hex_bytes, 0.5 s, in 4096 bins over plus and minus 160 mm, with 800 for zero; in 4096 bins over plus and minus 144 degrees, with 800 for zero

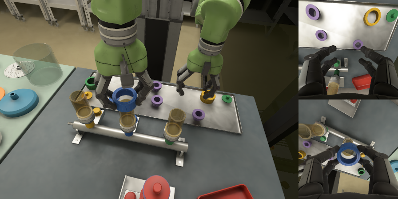R -45 287 250, -1 100 0, -97 -1 -26, 42, tips 19 -28 146, 18 30 147, -18 30 146, -18 -28 147. L 164 373 365, 0 100 0, 99 0 -17, 60, tips 18 38 146, 18 -38 146, -18 -38 146, -18 38 146. Base. Camera 518, 3 76 65, 100 -4 0

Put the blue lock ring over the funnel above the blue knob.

7F37F5A92800800800C9F800800800800800800800800800800800800800800800800800800875800800800800800800800800800800800800800800800
